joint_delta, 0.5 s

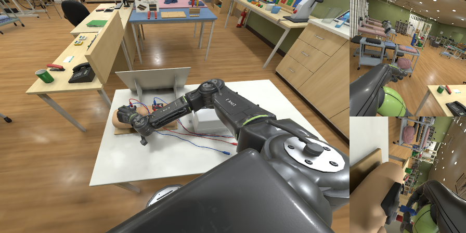R joints 70 21 -106 98 -10 -60 28, 571 -6 137, 84 -32 -44, 37 93 1, 1, tips 17 35 106, 18 57 108, 6 45 63, -10 43 56, -22 42 51. L joints 22 105 21 126 66 -82 123, 421 410 587, 82 -18 -54, -31 -94 -16, 96, tips 15 12 123, 21 -106 124, 4 -106 125, -13 -107 122, -28 -104 102. Torso joints 468. Base. Head -27 53. Camera 87 -31 649, 54 -27 -80, -45 -89 0

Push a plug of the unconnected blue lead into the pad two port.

R489500496491490505506499t504523485i506477482m500500500r500500500l500500500 L498502501499501501501500 B500500500
